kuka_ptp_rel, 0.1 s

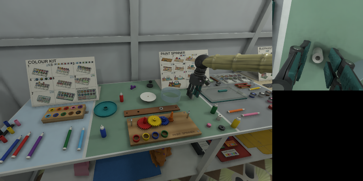R joints 143 60 27 95 -67 -75 20, 716 -551 839, 0 0 -100, 3 100 0, 38. Torso joints 436. Base. Camera 138 -20 1305, 82 -18 -54, -21 -98 0

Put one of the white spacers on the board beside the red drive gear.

PTP_REL {A1 -0.19, A2 -0.07, A3 -0.01, A4 -0.10, A5 0.03, A6 0.14, A7 -0.06}
